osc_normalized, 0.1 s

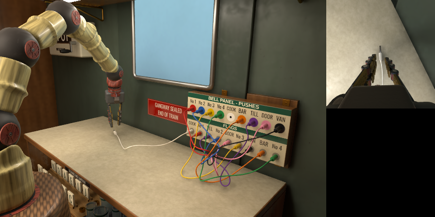R 494 558 75, 3 22 -98, 99 -11 1, 28. Base. Camera 156 -710 486, 43 87 -25, 90 -44 1

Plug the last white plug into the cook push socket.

[0.001, -0.001, -0.068, 0.000, 0.000, 0.000, 0.58, 0.000, 0.000, 0.000]
